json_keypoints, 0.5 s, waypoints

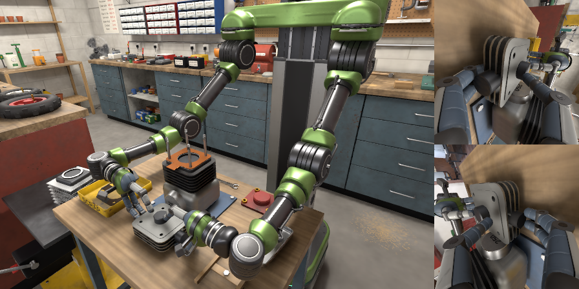R 701 -146 46, 0 76 -64, 0 -64 -76, 53, tips 0 -33 145, 12 37 147, -12 38 147. L 702 -26 47, 0 -87 -50, 0 -50 87, 56, tips 0 36 146, 12 -38 146, -12 -38 146. Base. Camera 1027 395 549, -70 -56 -44, -61 79 -4
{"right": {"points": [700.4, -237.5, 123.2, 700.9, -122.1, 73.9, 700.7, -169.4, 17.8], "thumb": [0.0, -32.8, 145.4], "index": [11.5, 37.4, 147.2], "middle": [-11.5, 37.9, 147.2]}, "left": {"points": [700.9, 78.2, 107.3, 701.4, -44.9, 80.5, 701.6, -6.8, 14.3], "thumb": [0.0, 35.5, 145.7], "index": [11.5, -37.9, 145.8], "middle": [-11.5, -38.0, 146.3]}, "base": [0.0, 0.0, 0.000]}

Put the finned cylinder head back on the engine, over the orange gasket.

{"right": {"points": [700.4, -245.0, 111.0, 701.2, -126.7, 75.7, 701.1, -155.6, 25.9], "thumb": [0.0, -32.5, 145.3], "index": [11.5, 23.5, 145.5], "middle": [-11.5, 23.8, 145.5]}, "left": {"points": [699.5, 74.4, 104.7, 699.8, -45.7, 73.6, 700.1, -15.2, 19.0], "thumb": [0.0, 35.9, 145.7], "index": [11.5, -32.7, 147.8], "middle": [-11.5, -32.3, 147.2]}, "base": [0.1, -0.2, 0.000]}
